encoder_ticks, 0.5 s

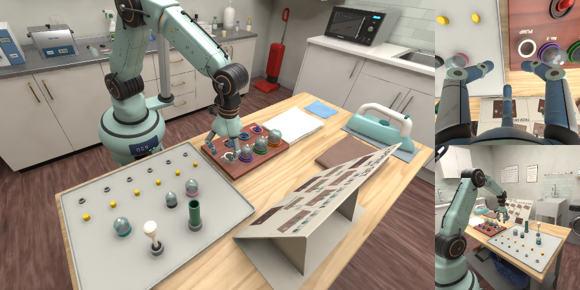R joints -17 20 89 -3 61 -40, 481 149 118, -1 1 -100, 53 85 1, 54, tips 0 -36 147, 30 18 146, -30 17 146. Torso joints 204. Base. Camera 872 -198 588, -60 47 -65, 60 80 4
1855,2275,3063,2018,2743,1595,54,0,-36,147,30,18,146,-30,17,146,204,0,0,2048

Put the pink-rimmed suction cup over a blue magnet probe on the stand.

2011,2257,3108,2044,2713,1409,56,0,-36,147,31,19,147,-31,18,147,204,0,0,2048
